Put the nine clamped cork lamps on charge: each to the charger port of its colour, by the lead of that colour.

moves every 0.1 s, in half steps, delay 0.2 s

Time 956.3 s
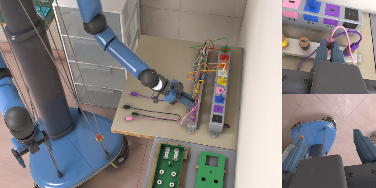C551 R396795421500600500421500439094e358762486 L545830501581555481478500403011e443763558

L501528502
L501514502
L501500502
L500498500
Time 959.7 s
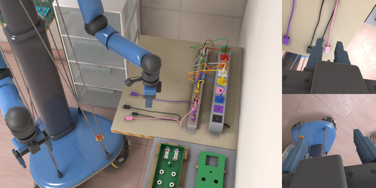C551 R396795420500600500421500439094e358762486 L496822498493600496495496400026e444762556

L471538496503494534500
L488528499502496523500
L497516499502498513500
hold
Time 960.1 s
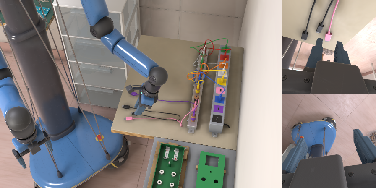C551 R397795420500600500421500439094e358762486 L484833496460592499502499400026e450761551

hold
L498498501500500500500
L498500501501500502497
L483512501501500506500
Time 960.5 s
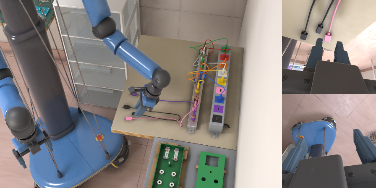C551 R397795420500600500421500439094e358762486 L483834495457590499502500400026e453760549

L465526501499500512500
L456534501500498518500
L458536500500498522500
L469530499499500516500
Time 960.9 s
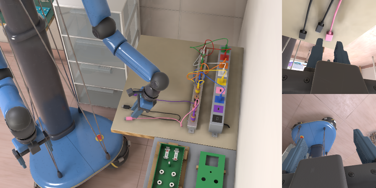C551 R397795420500600500421500439094e358762486 L479837496452588499502500400025e453760549

L482524500
L498514501
L512504501
L513498500
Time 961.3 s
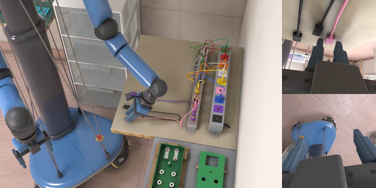C551 R397795420500600500421500439094e358762486 L472844496443582498503500400023e455759546

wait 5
L500500500
hold
L499500498
hold
L500500500
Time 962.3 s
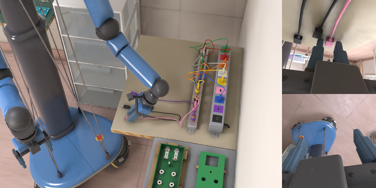C551 R396795420500600500421500439094e358762486 L474844496443582498503500400023e457758545

L500500500500500500477
hold
hold
hold
hold
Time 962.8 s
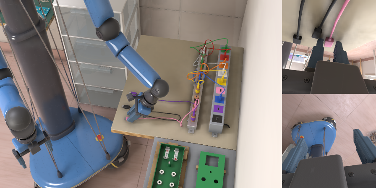C551 R397795420500600500421500439094e358762486 L474844495443582498503500400023e457758545

hold
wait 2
L503482501498500492500
L505462502499502483500
L515444504499504474500
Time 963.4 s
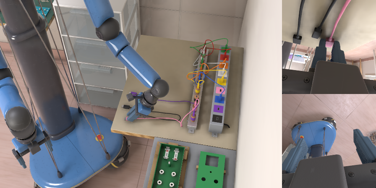C551 R397795420500600500421500439094e358762486 L474844495443582498503500400015e457758545

L531432505497504466500
L552428506495506462500
L570430507496506460500
L585436506496504460500
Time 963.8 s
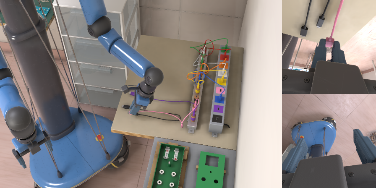C551 R396795420500600500421500439094e358762486 L478833496460592498501498400015e448762553

L596446506496504460500
L600456506496506460500
L603460507497506461500
L605466508497504461500
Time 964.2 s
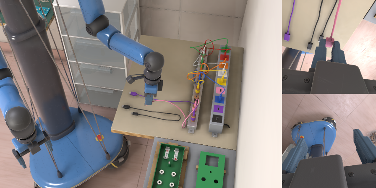C551 R396795420500600500421500439094e358762486 L496819497489599496496495400015e445762556

L606472509495504462500
L608480513495504462500
L608488517497504461500
L608494522497506461500
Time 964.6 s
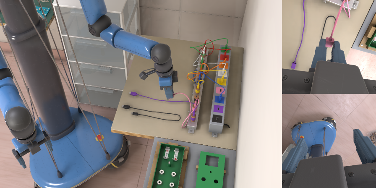C551 R396795420500600500421500439094e358762486 L519812499517598493490494401015e448762554

L608498526495506462500
L603506531495504461500
L599516535495504458500
L593528542496506455500
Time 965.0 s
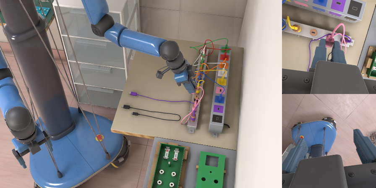C551 R397795420500600500421500439094e358762486 L545810505546588489485495401015e451761555

L583536545496506453500
L564544541495504456500
L542546533495504462500
L524544522496504478500
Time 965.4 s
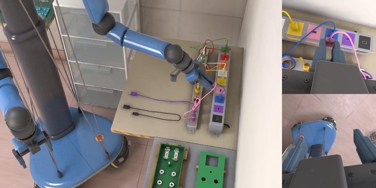C551 R397795420500600500421500439094e358762486 L565816514572568484480499402015e452761557

L513538514498502492500
L514524511
L519508511
L520500510
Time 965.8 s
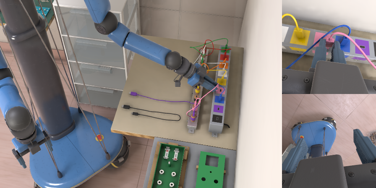C551 R396795420500600500421500439094e358762486 L570825518580557482478500403015e454761557

L520500508
L518500509
L511500508
L503498501
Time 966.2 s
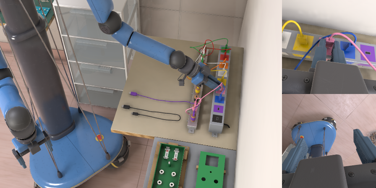C551 R396795420500600500421500439094e358762486 L575825520580557482478500403015e458760556

L496500497
L495500498
hold
hold
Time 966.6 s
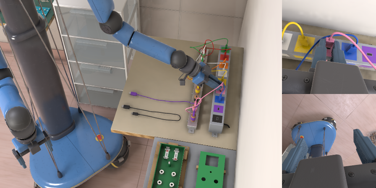C551 R397795420500600500421500439094e358762486 L575825521580557482478500403015e459760556

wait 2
L502500499
L502502499
L500508500
L501516502
